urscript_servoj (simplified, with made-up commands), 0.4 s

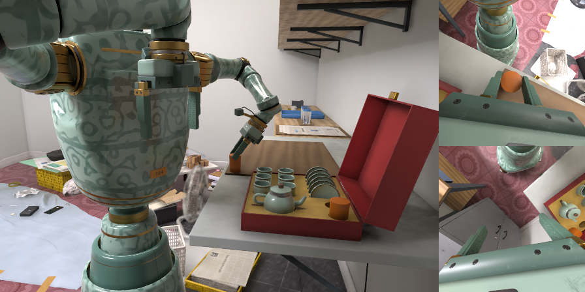R joints 110 43 -82 124 -116 122 -139, 383 -157 260, 0 0 -100, 0 100 0, 110. L joints 82 102 -105 135 131 -90 94, 174 337 72, -42 -39 -82, -68 73 0, 42. Torso joints 288. Base. Camera 823 -562 362, -61 76 -23, 78 63 1
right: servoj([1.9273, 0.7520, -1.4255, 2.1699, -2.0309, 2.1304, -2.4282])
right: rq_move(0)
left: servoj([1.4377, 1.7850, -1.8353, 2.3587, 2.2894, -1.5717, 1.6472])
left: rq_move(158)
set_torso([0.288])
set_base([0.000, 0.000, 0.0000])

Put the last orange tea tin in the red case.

right: servoj([1.9292, 0.7532, -1.4243, 2.1705, -2.0297, 2.1317, -2.4290])
left: servoj([1.4493, 1.7871, -1.7568, 2.3591, 2.3720, -1.6163, 1.7166])
left: rq_move(182)
set_base([0.000, 0.000, 0.0001])
